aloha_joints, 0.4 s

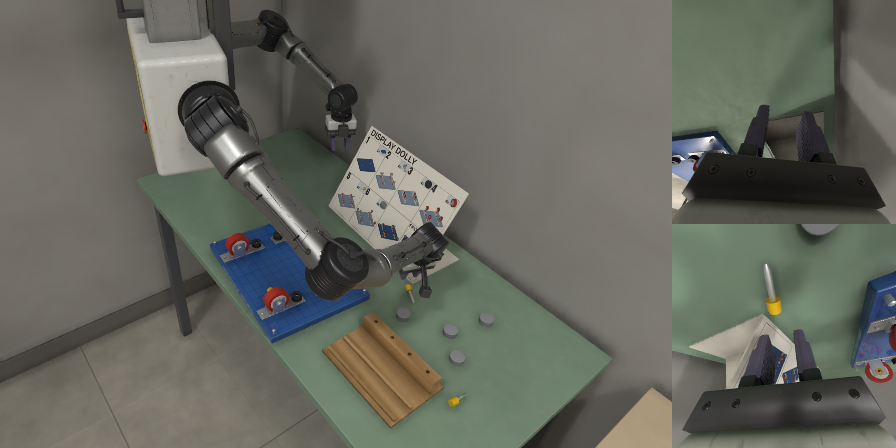R joints 37 52 -57 83 82 -66 112, 500 -340 72, 2 37 -93, -100 6 1, 26. L joints 81 40 -110 97 79 -66 -39, 510 209 149, 0 0 -100, 98 -17 0, 36. Torso joints 483. Base. Camera -103 -1184 1052, 31 71 -63, 93 -36 6
[1.412, 0.697, -1.918, 1.699, 1.378, -1.146, -0.680, 0.38, 0.643, 0.906, -0.990, 1.451, 1.435, -1.153, 1.956, 0.28, 0.483, 0.000, 0.000, 0.000]

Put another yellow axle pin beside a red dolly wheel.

[1.412, 0.697, -1.918, 1.699, 1.378, -1.146, -0.681, 0.38, 0.633, 0.890, -0.988, 1.417, 1.430, -1.131, 1.948, 0.28, 0.483, 0.000, 0.000, 0.000]
